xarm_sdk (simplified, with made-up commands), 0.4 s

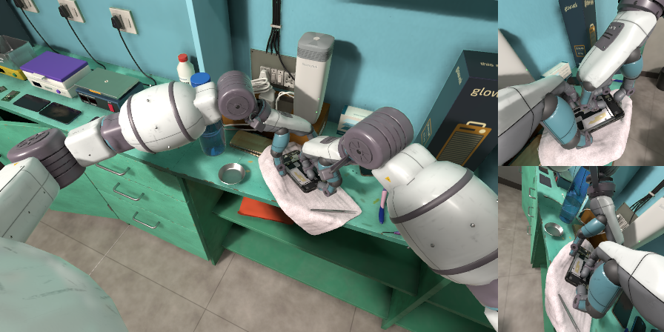R 693 -129 75, -5 -6 -100, 70 71 -8, 9, tips 24 37 134, 26 79 135, 9 53 90. L 744 -67 68, -21 -24 -95, -72 70 -1, 69, tips 21 -14 153, 30 -103 154, 6 -104 154. Camera 235 -148 671, 59 25 -77, 34 -94 -5
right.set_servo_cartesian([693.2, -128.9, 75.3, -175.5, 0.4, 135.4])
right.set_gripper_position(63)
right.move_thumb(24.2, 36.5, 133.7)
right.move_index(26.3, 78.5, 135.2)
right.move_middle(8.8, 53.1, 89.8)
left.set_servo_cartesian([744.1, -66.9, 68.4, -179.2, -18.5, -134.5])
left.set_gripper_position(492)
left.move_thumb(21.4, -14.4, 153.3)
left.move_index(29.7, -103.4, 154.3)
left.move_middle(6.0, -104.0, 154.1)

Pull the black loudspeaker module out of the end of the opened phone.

right.set_servo_cartesian([694.7, -126.9, 75.3, -168.0, 0.5, 135.5])
right.set_gripper_position(93)
right.move_thumb(24.4, 34.4, 133.3)
right.move_index(25.8, 80.7, 135.4)
right.move_middle(8.8, 54.2, 92.2)
left.set_servo_cartesian([743.8, -67.4, 69.0, -179.2, -18.6, -134.5])
left.set_gripper_position(388)
left.move_thumb(25.7, -54.5, 145.2)
left.move_index(29.8, -77.5, 150.6)
left.move_middle(6.4, -89.2, 151.2)
